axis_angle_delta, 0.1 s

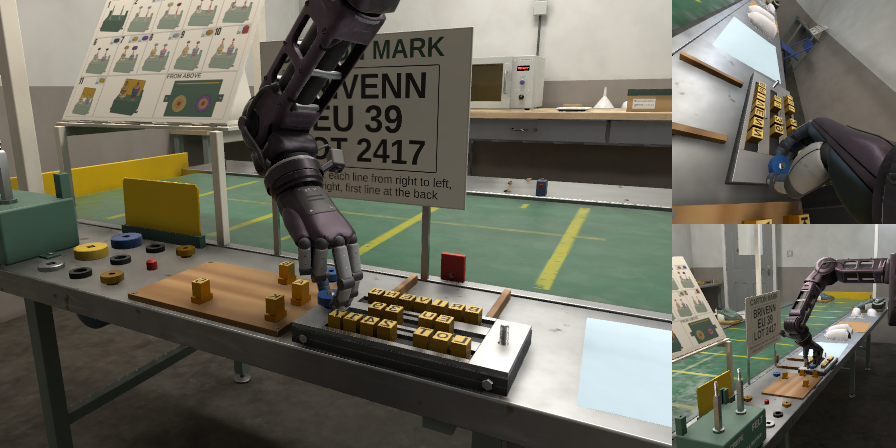R 418 -99 29, 0 -1 -100, -48 -88 1, 21, tips 14 22 104, 20 55 105, 5 57 105, -8 36 47, -18 35 43. Base. Camera -53 -371 242, 84 48 -24, 49 -87 -1

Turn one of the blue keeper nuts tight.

position: -0.2 0.0 0.0; rotation: 0.01 0.01 -1.00 28.6; gripper: 0.6; thumb: -0.1 1.2 -0.3; index: -0.1 -0.5 -0.2; middle: 0.0 -0.9 -0.3; ring: 0.0 0.0 0.0; little: 0.0 0.0 0.0
base: 0.0 0.0 0.0
